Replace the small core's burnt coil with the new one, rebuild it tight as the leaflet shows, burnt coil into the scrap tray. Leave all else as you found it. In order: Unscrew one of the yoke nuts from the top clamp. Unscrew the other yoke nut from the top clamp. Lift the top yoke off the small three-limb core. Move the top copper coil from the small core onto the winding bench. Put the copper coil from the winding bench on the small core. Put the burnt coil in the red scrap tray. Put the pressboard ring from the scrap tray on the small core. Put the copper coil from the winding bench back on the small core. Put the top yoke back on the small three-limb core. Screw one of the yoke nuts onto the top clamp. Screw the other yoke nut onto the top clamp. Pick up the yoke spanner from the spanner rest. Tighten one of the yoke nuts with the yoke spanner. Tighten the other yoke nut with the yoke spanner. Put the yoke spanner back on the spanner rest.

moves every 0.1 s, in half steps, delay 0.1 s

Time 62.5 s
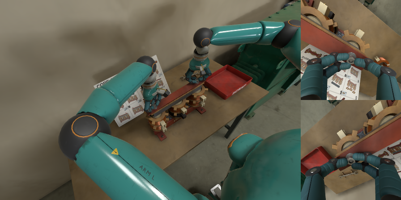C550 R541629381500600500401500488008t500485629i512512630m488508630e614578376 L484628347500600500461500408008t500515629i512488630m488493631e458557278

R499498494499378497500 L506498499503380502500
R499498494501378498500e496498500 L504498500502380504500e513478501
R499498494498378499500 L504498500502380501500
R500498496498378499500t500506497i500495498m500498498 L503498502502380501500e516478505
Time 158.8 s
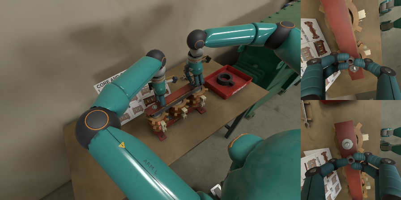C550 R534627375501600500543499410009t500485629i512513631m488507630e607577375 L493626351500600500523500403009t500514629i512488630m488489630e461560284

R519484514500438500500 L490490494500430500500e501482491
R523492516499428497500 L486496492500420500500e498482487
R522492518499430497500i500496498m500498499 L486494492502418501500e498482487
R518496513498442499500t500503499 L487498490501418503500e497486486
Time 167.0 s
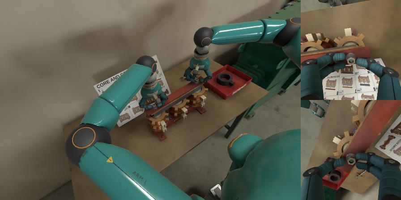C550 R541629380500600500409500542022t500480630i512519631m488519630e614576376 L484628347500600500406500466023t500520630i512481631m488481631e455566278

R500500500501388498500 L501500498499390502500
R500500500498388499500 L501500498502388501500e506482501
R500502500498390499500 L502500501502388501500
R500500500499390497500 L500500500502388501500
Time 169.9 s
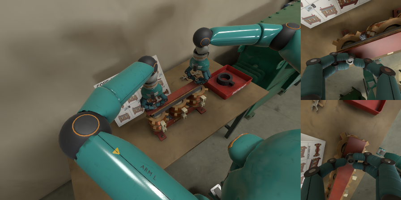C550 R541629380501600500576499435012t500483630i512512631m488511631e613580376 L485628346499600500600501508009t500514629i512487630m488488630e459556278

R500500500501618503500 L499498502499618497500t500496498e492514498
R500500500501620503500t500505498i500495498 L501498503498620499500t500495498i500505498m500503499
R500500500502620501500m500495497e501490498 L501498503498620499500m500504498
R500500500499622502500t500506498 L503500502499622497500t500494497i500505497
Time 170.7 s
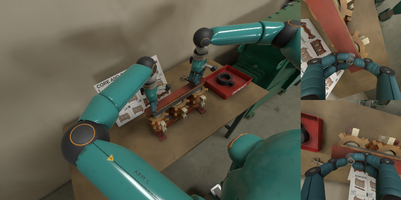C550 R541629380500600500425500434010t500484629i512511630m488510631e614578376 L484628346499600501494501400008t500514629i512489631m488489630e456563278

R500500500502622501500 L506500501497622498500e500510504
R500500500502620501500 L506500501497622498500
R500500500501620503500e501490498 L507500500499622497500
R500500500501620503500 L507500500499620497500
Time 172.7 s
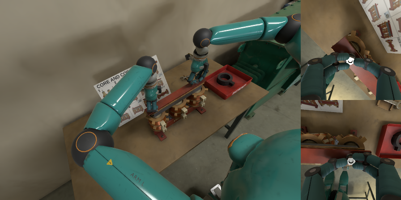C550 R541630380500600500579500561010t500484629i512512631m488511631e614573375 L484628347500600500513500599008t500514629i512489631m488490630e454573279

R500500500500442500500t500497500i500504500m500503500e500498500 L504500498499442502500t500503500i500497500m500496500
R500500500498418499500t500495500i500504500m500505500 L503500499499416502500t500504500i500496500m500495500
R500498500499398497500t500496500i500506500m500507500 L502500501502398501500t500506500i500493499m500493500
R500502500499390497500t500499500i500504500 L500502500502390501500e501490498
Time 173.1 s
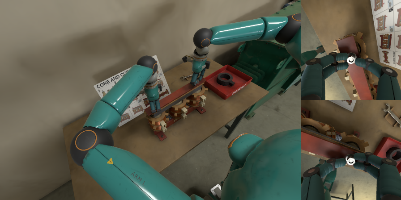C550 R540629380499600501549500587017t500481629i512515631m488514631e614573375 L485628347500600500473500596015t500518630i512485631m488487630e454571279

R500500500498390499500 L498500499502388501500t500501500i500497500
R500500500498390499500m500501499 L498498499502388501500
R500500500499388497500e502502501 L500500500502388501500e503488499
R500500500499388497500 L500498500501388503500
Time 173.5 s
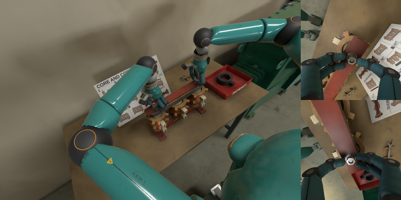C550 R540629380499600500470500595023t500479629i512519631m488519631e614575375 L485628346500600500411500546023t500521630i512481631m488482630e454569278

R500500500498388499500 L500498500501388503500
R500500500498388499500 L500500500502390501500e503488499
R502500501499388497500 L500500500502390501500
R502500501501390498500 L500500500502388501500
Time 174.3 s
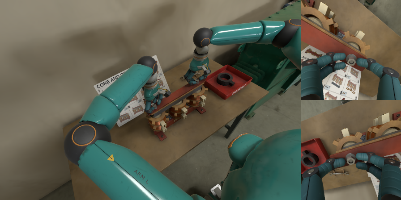C550 R541629380500600499407499463022t500479629i512519631m488519630e614577376 L485628347500600500461500408022t500521630i512481631m488481630e455564278

R498502499498388499500 L498500499502390501500
R498500499498388499500 L500498500502390501500
R500500500501390498500 L500502500501388503500e506486501
R500500500501390498500e500498500 L500500500501388503500
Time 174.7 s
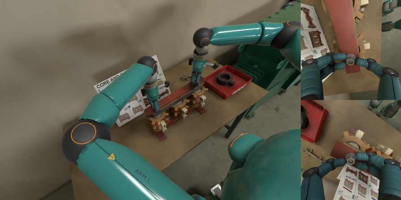C550 R541630380500600499465499406022t500479629i512519631m488519630e613579376 L485628346500600500541500409022t500521630i512481631m488481630e456562278

R500500500498388499500 L500500500502388501500
R500498500498388499500 L500498500502388501500e507482500
R500500500499388497500 L500500500502388501500
R500500500501388498500 L500500500502390501500
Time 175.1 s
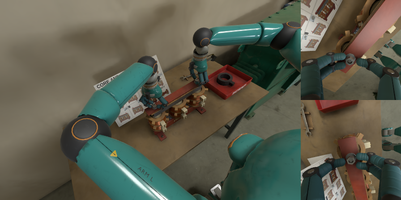C550 R540629380500600499535499406022t500479629i512519631m488519630e613579376 L485628347500600500591500459022t500521630i512481631m488481630e458558278

R500500500498396499500 L498500499501396503500e509482501
R500500500498434499500 L500498500502434501500
R500500500500476500500 L502498501502476501500
hold
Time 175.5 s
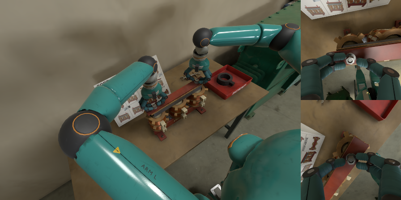C550 R541629380501600500590499457022t500479629i512519631m488519630e613581376 L485628346500600500594500533022t500521630i512481631m488481630e459555278

hold
R500500500500502500500t500504500i500496500m500496500 L500500500500502500500t500494500i500505500m500504501
R500500500500504500500t500505500i500495500m500495500 L500500500500504500500t500493500
R500500500500506500500t500505500i500495500 L500500500500506500500i500505500m500505500
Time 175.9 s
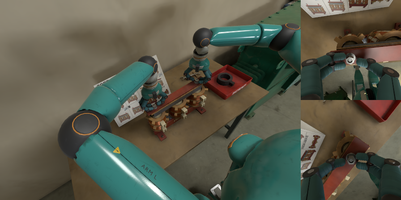C550 R540629380500600500592500460021t500480629i512518631m488518630e613581376 L485628347499600500593500537021t500520630i512482631m488482630e459555278

R500500500500506500500t500504500i500495500m500495500 L500500500498506499500t500496500i500505500m500506500
R500500500500506500500t500498500i500495500m500495500 L498500499498506499500t500502500i500505500m500506500
R502502501500508500500i500495500m500495500 L498500499500508500500t500502499i500501499m500501499
R502502501500512500500t500500499i500499500m500501500 L500502500500512500500t500498497i500501498m500501498
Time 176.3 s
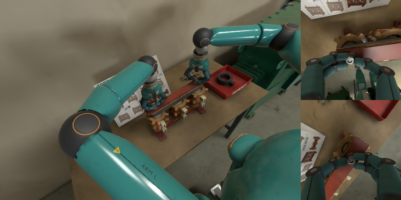C550 R540629380500600500590500457012t500484630i512513631m488512631e613581376 L485628347500600499594500533011t500515630i512487631m488487631e459555279

R500500500500516500500t500504499i500499499m500499499e501492498 L502502501500516500500t500494497i500502498m500502498
R499500502500532500500t500507497i500498498m500498498 L502500501500532500500t500493497i500504498m500504498
R500500500502552501500t500507496i500496497m500495497 L500500500500552500500t500496498m500503498
R500502500502580501500t500506497 L500500500499580497500t500496498i500505498m500504498
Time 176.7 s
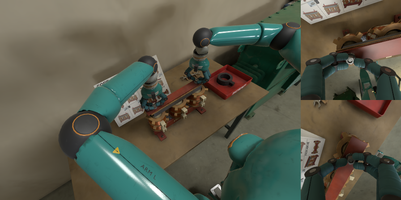C550 R541629380501600500583499444011t500484629i512511631m488512631e613579376 L485628346499600500598501519010t500514629i512487631m488487630e459556278

R500500500501606503500t500506498i500495498m500493497 L500500500499606497500e493514500
R498500499501618503500e500492500 L502500501498618499500t500495498i500506497m500505498
R498500499501620503500 L502500501498620499500
R498500499501620503500i500496498 L502500501498622496500
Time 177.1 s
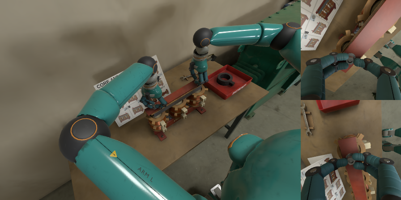C550 R541629380500600500536500407010t500485629i512511630m488512630e614579376 L485628346500600500592500460010t500514629i512487631m488488630e457559278

R498502499501622503500e500494500 L503500502498622496500i500506497e494516501
R500502500501622503500 L503502502498622499500
R500502500501620503500 L505500503498622499500
R499502502499620502500e498494499 L505500503498622499500e498514503
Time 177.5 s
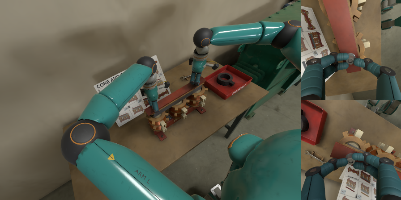C550 R541629380500600500441500419010t500484629i512510630m488512631e614578376 L484628346500600501516501401010t500514629i512487630m488488630e456562278

R499502502500622500500 L506502501498622496500
R499502502502622501500 L506502501498622496500
R499502502502620501500e501492498 L506502501497620498500e500510504
R500502500501620503500 L507502500498620499500
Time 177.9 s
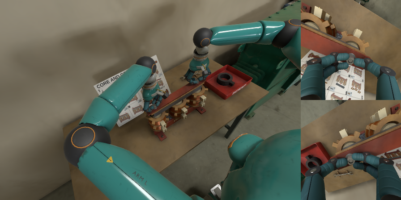C550 R541629380500600500400500495010t500484629i512510630m488512631e614577376 L484628346500600501433501426009t500515629i512488630m488488630e455566278

R500500500501622503500 L507502500498622499500
R500500500501622503500e500492500 L507502500497622498500e498512503
R500500500502620501500 L505502499497622498500
R500500500502620501500 L506502499498622499500
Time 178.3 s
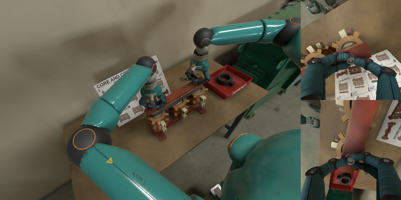C550 R541630380499600500434500575010t500484629i512510630m488512631e614575375 L484628347500600500400500505009t500515629i512489630m488489630e454568278

R500502500501620503500e499490497 L506502499498622499500e499508502
R500502500501622503500 L505502499498622499500
R500500500501622503500 L506502499497622498500
R500502500502620501500 L506502499497620498500e501508503
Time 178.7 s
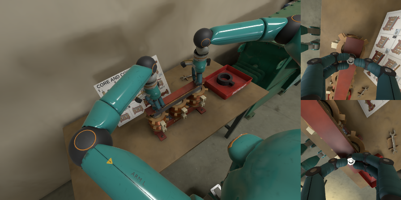C550 R540630380499600500505500600010t500485629i512510630m488512631e614573375 L484628347500600500433500574009t500515629i512489630m488489630e454570279

R500502500502612501500m500492495 L506502499499612497500
R500500500500572500500 L506502499498572499500
R500500500500528500500 L504502498498528499500
hold
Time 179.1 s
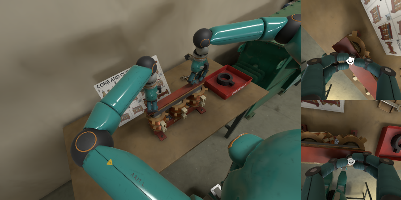C550 R540630380500600501579499561010t500485629i512510631m488512631e614573375 L484628347500600500512500599009t500515629i512488630m488489630e454572279

Rt500505498i500497499m500493496
Rt500504498i500498499m500494496 L500500500500500500500
hold
hold
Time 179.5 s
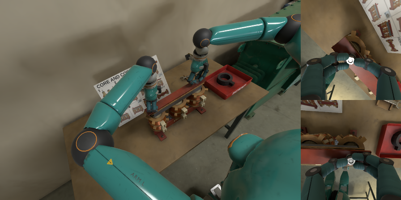C550 R540630380500600501580499560010t500485629i512510631m488512631e614573375 L484628347500600500515500599009t500515629i512488630m488489630e454572279

hold
R500502500500494500500t500503499 L503500499500494500500i500504498
R500502500500484500500t500501500i500499500m500498499 L504502498500484500500t500498499i500502499m500502499
R500500500500464500500t500499500i500501500m500501500 L504502498500464500500t500501500i500499500m500499500
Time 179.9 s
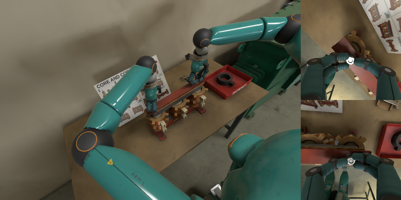C550 R540630380500600501579499561010t500485629i512511631m488512631e614573375 L484628347500600500513500599009t500515629i512488630m488489630e454572279

R500500500498442499500t500498500i500502500m500502500 L504502498500442500500t500502500i500498500m500498500
R502502501498418499500t500497500i500503500m500504500 L503502499502416501500t500503500i500496500m500496500
R503502499498400499500t500496500i500504500m500505500 L503502499501398503500t500504500i500496500m500495500e501488498
R500500500498390499500t500495500i500507500m500505500 L500500500501390503500t500505500i500495500m500494500
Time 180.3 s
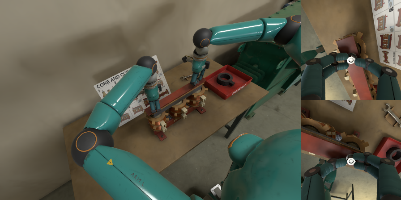C550 R540630380500600500548500587014t500482629i512513631m488514631e614574375 L485629347500600500473500596014t500517630i512486631m488487630e454572279

R498498499499388497500t500498500e500502500 L498498499502390501500
R500500500501388498500 L498500499502388501500t500503500
R500500500498388499500t500501500i500501500 L498500499502388501500t500501500e503488499
R500502500498390499500 L500500500502388501500t500498500
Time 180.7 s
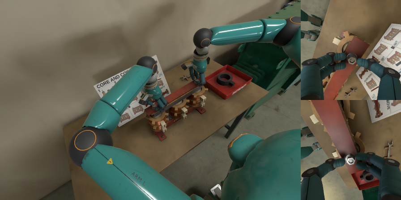C550 R541630380500600500479500598023t500479629i512518631m488519631e614575375 L485629346500600500417500555023t500522629i512482631m488482630e454570278

R500500500499390497500 L501498503502388501500t500498500
R500502500499388497500 L500502500501388503500e504488500
R500500500498388499500 L500500500501390503500
R500500500498388499500 L500498500502390501500
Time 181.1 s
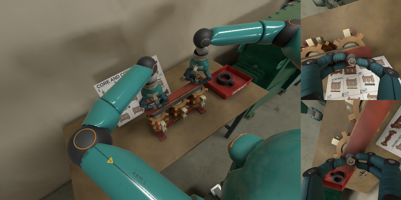C550 R541630380500600500409500543022t500480629i512519631m488519631e614577376 L485629346500600500406500466022t500521629i512481631m488481630e455568278

R500502500499388497500e499502502 L500502500502388501500e501488498
R499500502501390498500 L500500500502388501500
R500498500498390499500 L500500500502388501500
R500498500498388499500 L500498500502388501500e506484499
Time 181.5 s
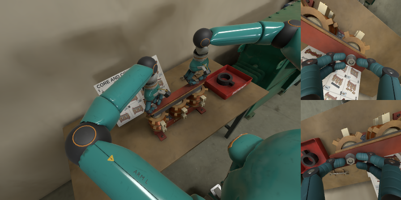C550 R540630380500600500407500463022t500480629i512519631m488519631e614578376 L485629346500600500461500408022t500520629i512481631m488481630e455565278

R500502500499388497500 L500500500502388501500
R500500500501388498500 L500500500502390501500
R500502500499388497500 L500504500502390501500e504486500
R500500500498388499500 L500500500501388503500
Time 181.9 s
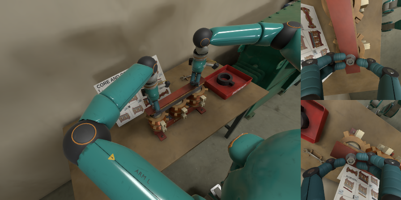C550 R541630380500600500464500407022t500480629i512519631m488519631e613579376 L485629346500600500541500409022t500520629i512481631m488481630e456563278

R500500500498390499500e500500500 L500498500501388503500
R500500500500390500500 L500498500502388501500
R498500499501388498500 L498500499502388501500e506484499
R501502498499388497500 L498502499502390501500
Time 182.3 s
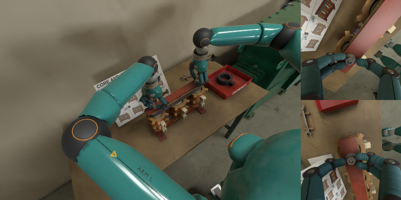C550 R541630381500600500544500410022t500480629i512519631m488519631e613580376 L485628347500600500595500468022t500520629i512481631m488481630e457559278

R500498500499396497500 L500500500502396501500
R500498500500434500500 L500498500501434503500
R500500500500476500500 L500500500499476502500
L500500500500496500500
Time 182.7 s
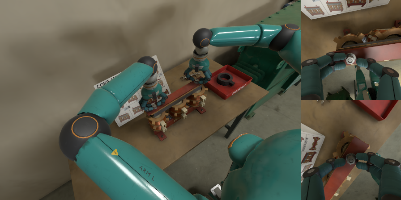C550 R540630380500600500591500459022t500480629i512519631m488519631e613581376 L485629346500600500594500535022t500520629i512481631m488481630e458557278

hold
hold
R500500500500502500500t500504500i500495500m500496500 L500500500500504500500t500496500i500504500m500504500
R500500500500504500500t500505500m500495500 Lt500495500i500505500
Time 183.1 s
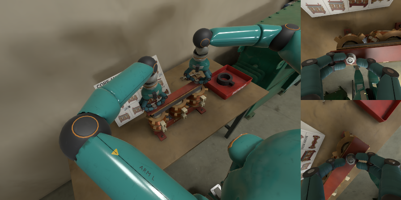C550 R541630380501600500592500460022t500480629i512519631m488519631e613581376 L485629346500600500593500537022t500520629i512481631m488481630e458557278

R500500500500504500500t500505500i500494500m500495500 L500500500500504500500i500505500m500505500
R500500500500504500500t500504500i500494500m500495500 L500500500500506500500t500496500i500505500m500505500
R500500500500506500500t500498500i500494500m500495500 L500500500500508500500t500497500i500505500m500505500
R500500500500510500500i500494500m500495500 L500500500500508500500t500502500i500505500m500505500
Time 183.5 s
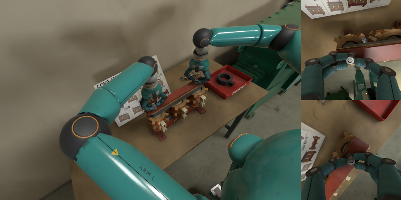C550 R540630380501600500591500458012t500484630i512513631m488514631e613581376 L485629346500600500594500534013t500516630i512486631m488486630e458557278

R500502500500512500500t500501499i500499499m500499499 L500500500500510500500t500500499i500501499m500500499
R500502500500516500500t500504498i500498498m500498498 L500502500500516500500t500497497i500503497m500501498e502498501
R499500502500532500500t500507497i500496497m500497497 L502502501498532499500t500494497i500504497m500503498
R500500500502552501500i500495497m500496497e503492499 L502500501498552499500t500494497i500505497
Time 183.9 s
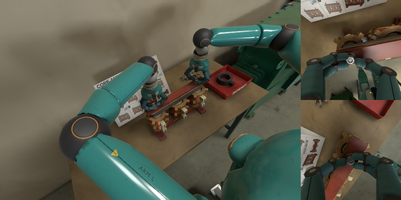C550 R541630380501600500587499450011t500483629i512510631m488512631e613581376 L485629346499600500597500526011t500516629i512487631m488488630e458557278

R500500500501580503500t500506498i500494497m500494498 L502500501499582497500t500495498
R498500499501606503500 L502500501499606497500i500506497m500504498e494512499
R498500499501618503500 L502500501499618497500t500495498i500507497
R498500499501620503500t500506497e500492500 L502500501498622499500m500505498
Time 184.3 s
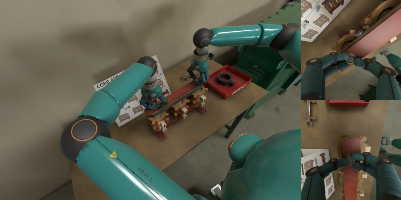C550 R541630380500600500546500411008t500485629i512510631m488511630e613580376 L485629346500600500596500470010t500514629i512487631m488488630e457559278

R498502499499620502500m500495497 L503500502498622499500
R500502500499622502500 L503500502499622497500e496512500
R500502500502622501500 L505502503499622497500
R500500500502620501500e498492499 L505502503498622499500
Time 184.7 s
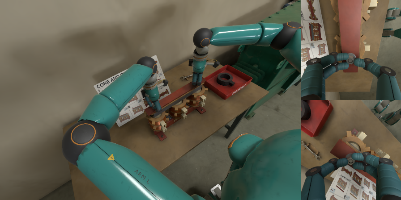C550 R541630380500600499460499408008t500485629i512510631m488511631e614579376 L484629346500600500537501407010t500515629i512487631m488488630e456563278

R499502502502620501500 L506502501497622498500
R499500502501622503500 L506502501497622498500e498512503
R500500500501622503500e503492499 L507502500498622496500
R500500500501620503500 L507502500498622499500
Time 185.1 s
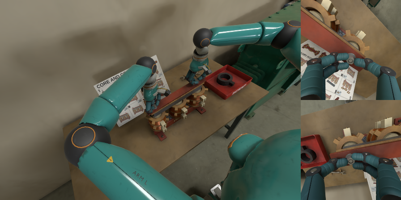C550 R541630380500600500404500473008t500485629i512510631m488511630e614578376 L484629346500600501451500413010t500515629i512488631m488489630e455566278

R500500500502620501500 L507502500498622499500
R500500500502622501500e498492499 L507502500497622498500
R500500500501622503500 L506502499497622498500
R500500500501620503500 L507502497498622499500e499506502
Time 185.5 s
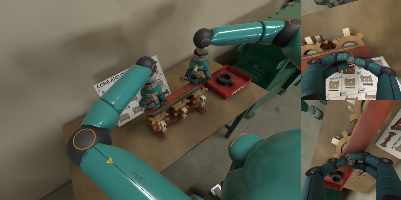C550 R541630380500600500419500558008t500485629i512510631m488511631e614577376 L484629347500600500401500484010t500516629i512488631m488489630e454569278

R500500500501620503500 L507502497498622499500
R500500500502622501500e498490499 L505502499497622498500
R500500500502622501500 L504502498498622496500
R500500500501620503500 L504502498499620497500e498508499
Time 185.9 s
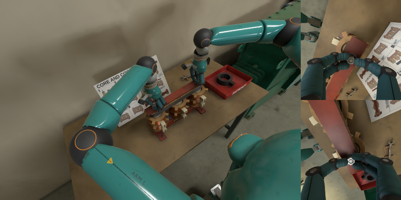C550 R541630380500600500494499600008t500485629i512510631m488511631e614575375 L484629347500600500425500567010t500516629i512488631m488490630e454571279

R500500500501620503500 L504502498498620499500
R500500500501612503500e498490499 L504502498498614499500
R500500500500572500500 L503502499498572499500
R500500500500528500500 L503502499500528500500
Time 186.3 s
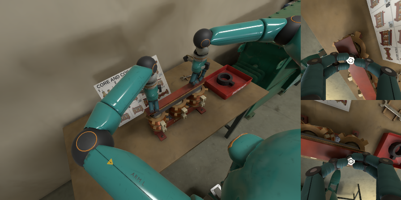C550 R541630380500600501572500569008t500485629i512510631m488511631e614574375 L484629347500600500502500600009t500515629i512488631m488490630e454573279

Rt500505498i500495497m500495498
Rt500503498i500496497m500496498
R500500500500498500500t500503499i500497498m500497499 Lt500495498i500505497m500502499
R500500500500494500500t500501500i500499500m500499500 L503502499498494499500t500498499i500502499m500501500
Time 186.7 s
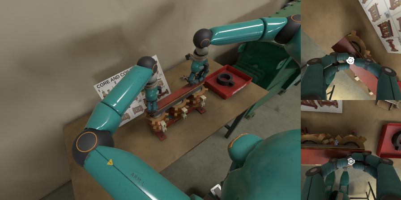C550 R541630380500600501580500559008t500485629i512510631m488511631e614573375 L485629347500600500515500599009t500515629i512488631m488490630e454573279

R500500500500484500500t500499500i500501500m500501500 L503502499500484500500t500501500i500499500m500499500
R500502500500464500500t500498500i500502500m500502500 L503502499500464500500t500502500i500498500m500498500
R500502500498442499500t500497500i500503500m500504500 L503502499500442500500t500504500i500496500m500496500e501490498
R500500500499418497500t500496500i500505500m500505500 L501502498502416501500t500505500i500495500m500495500
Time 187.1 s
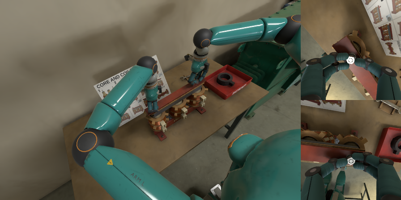C550 R540630380500600501572500570011t500484629i512511631m488512631e614574375 L485629347500600500502500600012t500517629i512487631m488489630e454573279

R500500500499400497500t500494501i500508500m500507500 L500500500502398501500t500505500i500494499m500493500
R500500500498390499500t500496500i500506499m500504500e503504499 L498500499502390501500t500502500e503490499
R500500500498388499500t500499500 L500500500501388503500t500499500i500498500m500496501
R502500501499390497500t500501500 L500498500501388503500
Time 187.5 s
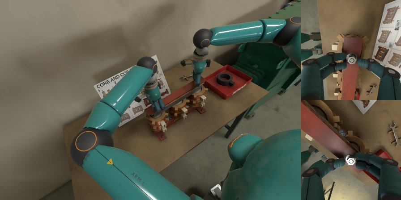C550 R540630380500600500510500599023t500479630i512518631m488518631e614575375 L485629346501600500437500578023t500522629i512481631m488483630e454571279

R500504500499390497500 L500502500502388501500e500492500
R499500502498388499500e502504501 L497500501502388501500
R500498500498388499500 L500498500502390501500
R500498500500388500500 L500498500502390501500
